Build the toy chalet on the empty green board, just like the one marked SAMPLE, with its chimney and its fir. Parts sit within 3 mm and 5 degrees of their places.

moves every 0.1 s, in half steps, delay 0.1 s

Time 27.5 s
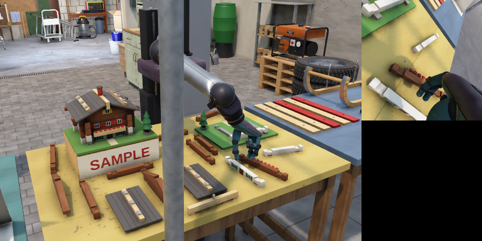C522 R553635503495596473588517544043t515518625i524576625m507576625r490540566l479539559e482559570

hold
R500512502t500503500i500498500m500498500
R502528500t500505500i500495500m500495500
R502542500t500505500
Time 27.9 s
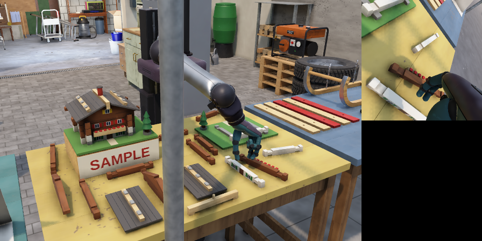C522 R553637503495596473588517544039t515520625i524574625m507574625r490540566l479539559e482560570

R502546500t500505500i500495500m500495500
R500542502t500504500i500495500m500495500
R498536502t500504500i500495500m500495500
R498528502t500505500i500495500m500495500
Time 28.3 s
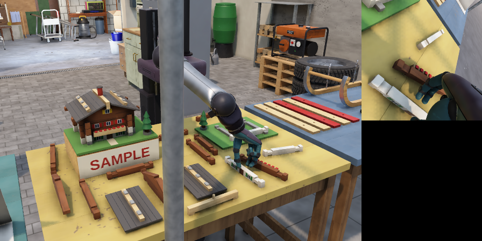C522 R554645502495596473588517544026t515526625i524567625m507567625r490540566l479539559e484564570

R500518502t500505500i500495500m500495500
Rt500505500i500495500m500495500
Rt500505500i500495500m500495500
R498500502t500505500i500495500m500495500
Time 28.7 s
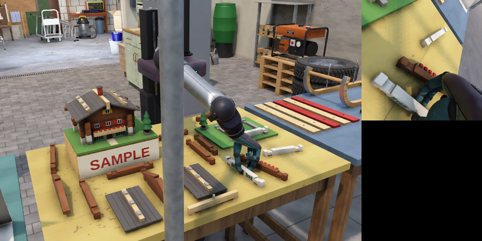C522 R554647502495596473588517544016t515530625i524562626m507562625r490540566l479539559e485566570

Rt500500499i499500500m500498500
Rt500509497i499496498m499497498r500500499
Rt501518494i498493497m499493496r500500497l500500497
Rt502525491i498489496m499490495l501500497
